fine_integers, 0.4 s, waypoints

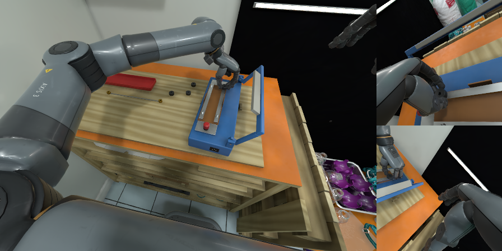R 522 -303 321, 0 0 -100, 97 26 0, 96, tips 17 -13 122, 29 106 123, 6 107 125, -18 107 121. L 630 -38 113, 0 1 -100, -30 95 1, 16, tips 16 -31 123, 25 -64 124, 6 -62 124, -13 -40 59. Base. Camera 123 15 482, 59 12 -80, 19 -98 0
52213,-30261,32055,19131,24917,-64,9600,1689,-1277,12192,2906,10601,12348,560,10705,12460,-1798,10686,12106,62951,-3775,11255,4723,-31055,-145,1588,1637,-3065,12330,2503,-6365,12427,560,-6240,12408,-1325,-4014,5925,0,0,0

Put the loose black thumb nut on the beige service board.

52234,-30338,32013,19131,24915,-67,9600,1682,-1267,12194,2905,10594,12350,560,10697,12462,-1797,10677,12109,62987,-3940,11233,15244,-27467,-9,78,1884,-5006,11698,2403,-5371,12128,560,-5521,12080,-1323,-4109,5729,1,0,4
